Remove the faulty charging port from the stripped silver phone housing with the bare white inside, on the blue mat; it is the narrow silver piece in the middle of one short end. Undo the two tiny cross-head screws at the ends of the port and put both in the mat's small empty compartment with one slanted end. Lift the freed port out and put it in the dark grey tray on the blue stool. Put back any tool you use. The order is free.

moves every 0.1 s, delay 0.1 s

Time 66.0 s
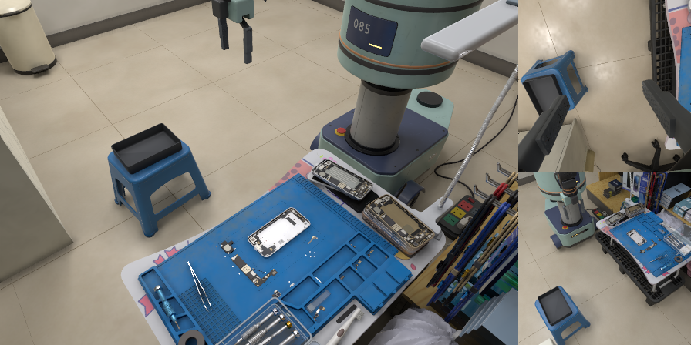C546 R480605449500600500563500422080e517461471

hold
R500497493496492499500
R501494483489479499500
R502490473483467498500
R502487467479460498500
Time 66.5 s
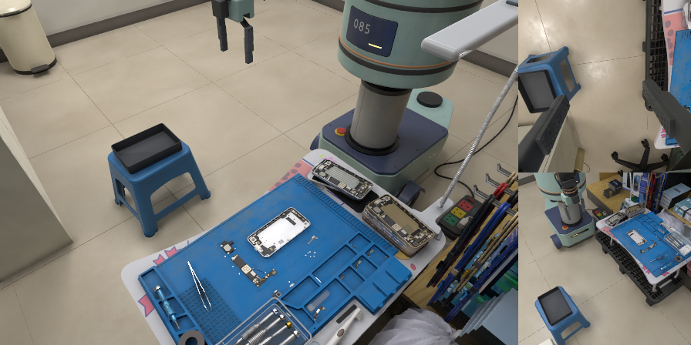C546 R481604444503599490577492437080e515461478

R503485465477457497500
R503483464476456497500
R503482465475456497500
R504482465475456498500
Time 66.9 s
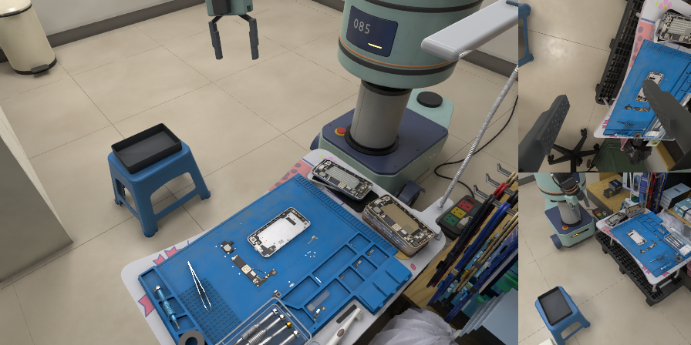C546 R482600435513595473595480475080e508468498

R504482466475456498500
R504482467475456498500
R505482468476456497500
R506482470476456497500
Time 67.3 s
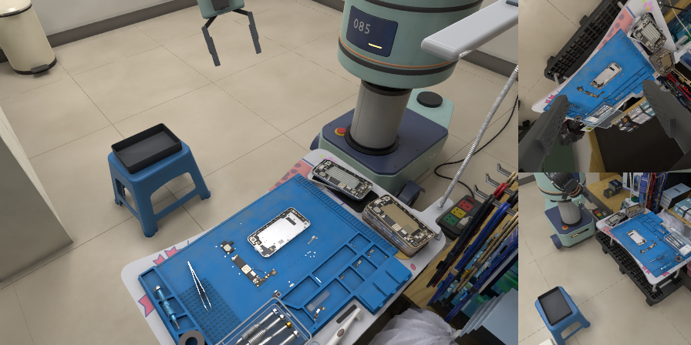C546 R483595424532586460594477526080e500483512

R506482471476456497500
R507482472476456497500
R506483473476456497500
R506483473476456497500
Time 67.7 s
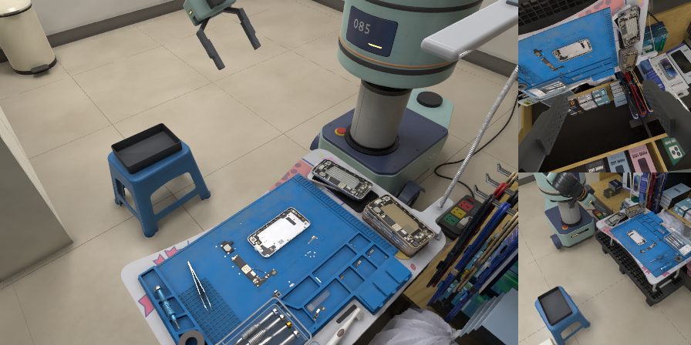C546 R485589416553575460570487570080e493500513

R505486479480464498500
R504491487487476498500
hold
hold
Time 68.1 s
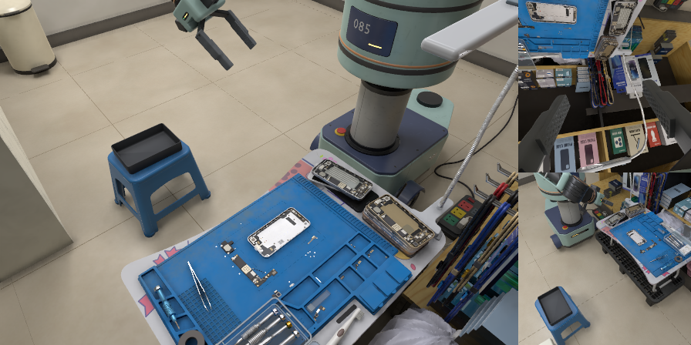C546 R486586410567567467545499589080e490511506

hold
hold
R501503497500499502460
R505518483501494507500
R509536466502487514500
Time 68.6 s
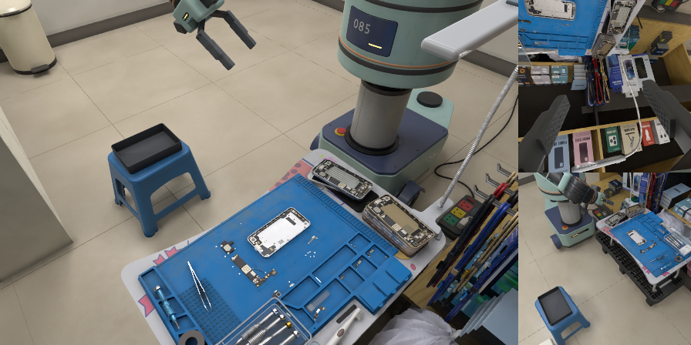C546 R486586410567567468543500590080e490511504

R514550451503482520500
R515557444503479523500e502511423
R515559442503478524500e507514421
R514559441503478525500e512515417
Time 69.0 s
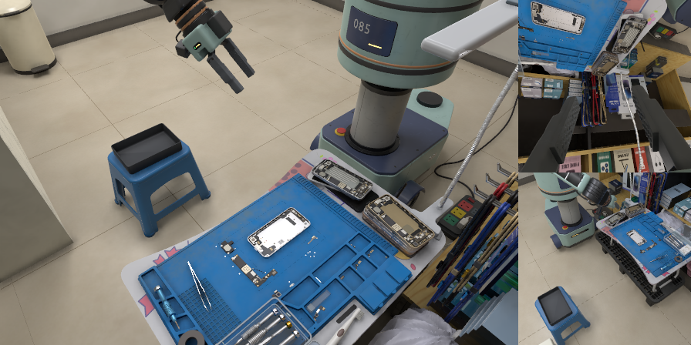C546 R490601396558580481526504596040e490514483

R514559440503478525500e518516416
R514559440504478525500e525518415
R514558439504478525500e531523415
R514557439503478525460e537526415
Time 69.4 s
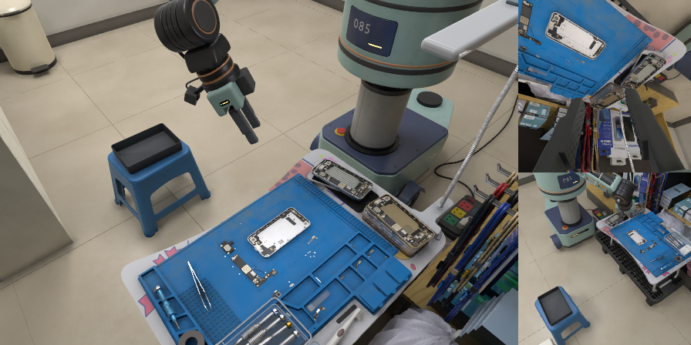C546 R494619378539592496502504600040e496520458

R517554438499477525500
R520550439494477526500
R523546439491476526500
R525543438489476526500
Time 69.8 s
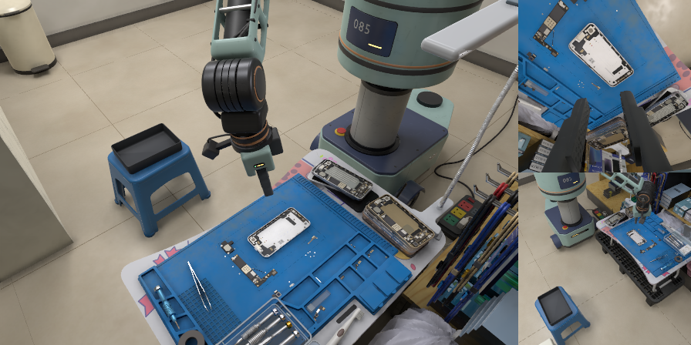C546 R499636360514599501478502597006e508527436

R526543437489476525500
R526542437488476525500e548525451
R527541437488475525500
R526539440489476524500
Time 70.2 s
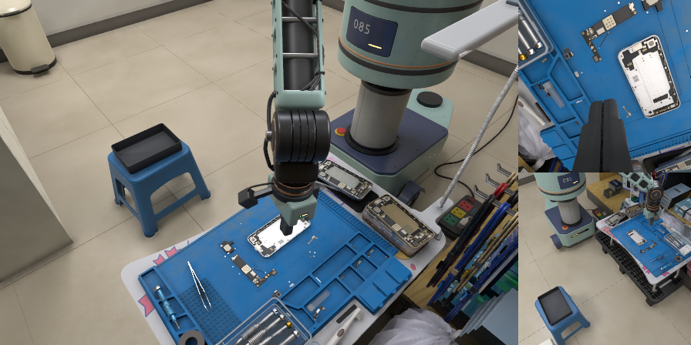C546 R507649341489599491453503588000e522534421

R520533454491482518500
R512526472
R505517488
hold
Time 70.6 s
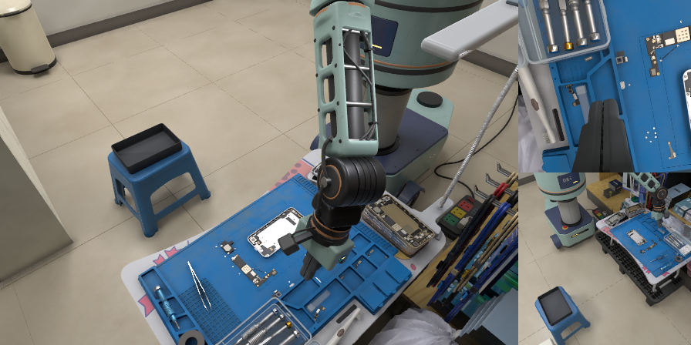C546 R513660328474594479437500578000e533543413

hold
hold
hold
hold
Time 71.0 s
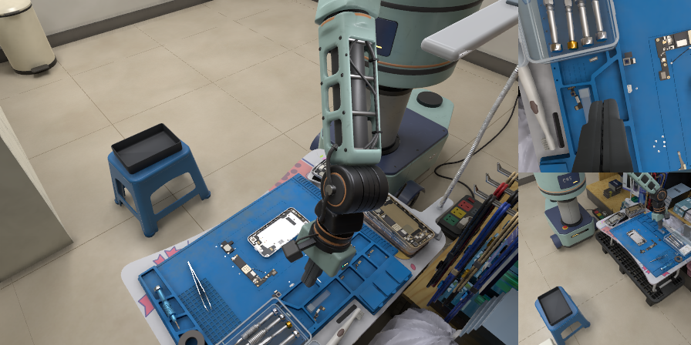C546 R513661327473594478437500578000e534543413

R494520500
R490536500
R490538500
R493525500
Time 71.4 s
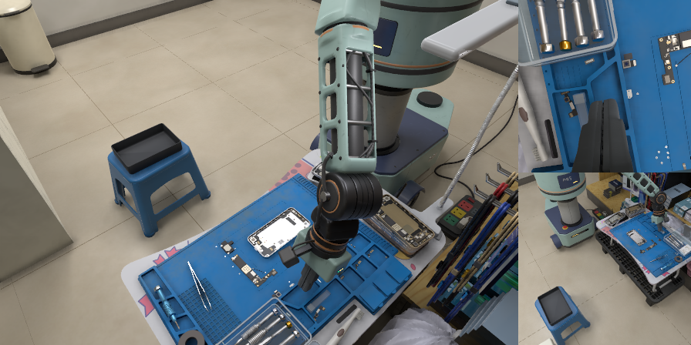C546 R511669327474594479437500578000e536552413

hold
hold
hold
hold
